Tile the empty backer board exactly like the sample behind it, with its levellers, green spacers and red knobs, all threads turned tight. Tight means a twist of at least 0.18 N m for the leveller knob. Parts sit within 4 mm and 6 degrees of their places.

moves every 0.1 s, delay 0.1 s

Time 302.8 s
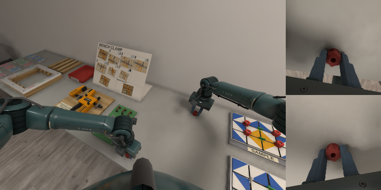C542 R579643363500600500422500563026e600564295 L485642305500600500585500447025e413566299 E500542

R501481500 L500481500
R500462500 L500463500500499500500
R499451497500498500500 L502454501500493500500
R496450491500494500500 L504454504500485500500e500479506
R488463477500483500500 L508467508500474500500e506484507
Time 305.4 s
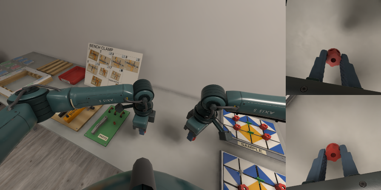C542 R552617313500600500420500439026e619552281 L501617321500600500523500597025e428562306 E500542

B494478436
B493476431
B493475429
B493475428
B493475428
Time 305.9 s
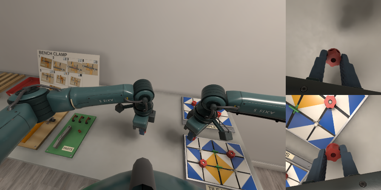C542 R552617313500600500420500439026e616552285 L501617321500600500523500597025e424562304 E500542

B494477432
B494479440
B495482450
B496486461
B498491473
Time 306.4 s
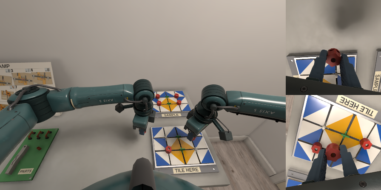C542 R552617313500600500420500439026e617552283 L501617321499600500523500597025e426562305 E500542

B499495485
hold
hold
hold
hold
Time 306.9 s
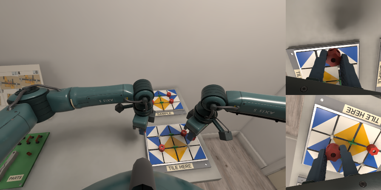C542 R552617313500600500421500439026e619552281 L501617321500600500523500597025e428562306 E500542

hold
R502515500
R503530500
R502529500
R501521500
